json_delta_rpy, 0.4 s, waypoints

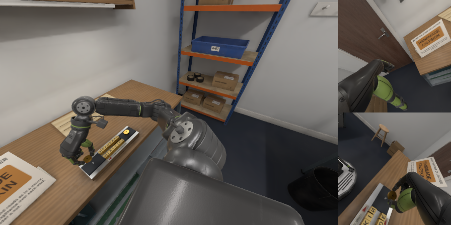R 440 -164 87, -1 2 -100, 13 99 1, 15, tips 15 25 124, 15 65 126, 7 44 67, -10 41 60, -21 40 54. L 350 352 344, 0 0 -100, -100 0 0, 96, tips 15 12 123, 21 -106 124, 4 -106 125, -13 -107 122, -28 -104 102. Base. Head -70 42. Camera 50 -78 536, 25 -70 -67, -94 -34 0

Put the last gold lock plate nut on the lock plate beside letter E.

{"right": {"position": {"x": -0.7, "y": -1.1, "z": -5.8}, "grip": 0.00, "thumb": {"thumb_x": 0.2, "thumb_y": 5.4, "thumb_z": -1.1}, "index": {"index_x": 0.7, "index_y": -6.3, "index_z": -1.4}, "middle": {"middle_x": 0.0, "middle_y": 0.1, "middle_z": -0.2}, "ring": {"ring_x": -0.1, "ring_y": 0.0, "ring_z": -0.1}, "little": {"little_x": 0.4, "little_y": 0.0, "little_z": 0.1}}, "left": {"position": {"x": -0.1, "y": -0.1, "z": 0.0}, "rotation": {"roll": 0.1, "pitch": -0.1, "yaw": 0.0}}}
